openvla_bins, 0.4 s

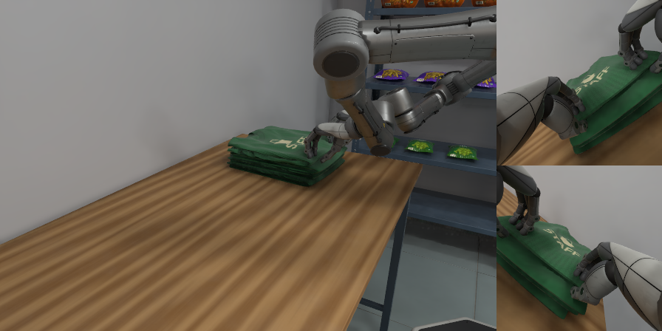R 305 -83 1308, -34 82 47, -86 -47 20, 21, tips 16 33 134, 25 70 135, 6 70 135, -11 69 131. L 217 -29 1168, -28 79 55, 72 55 -41, 18, tips 16 -35 133, 25 -68 135, 7 -71 135, -11 -67 131. Base. Camera 475, 0 -93 -36

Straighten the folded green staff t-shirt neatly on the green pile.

125 127 129 133 124 138 33 128 128 129 128 124 128 128 124 128 128 127 128 126 127 129 136 125 136 37 128 127 128 128 131 128 128 130 128 128 129 128 128 128 128
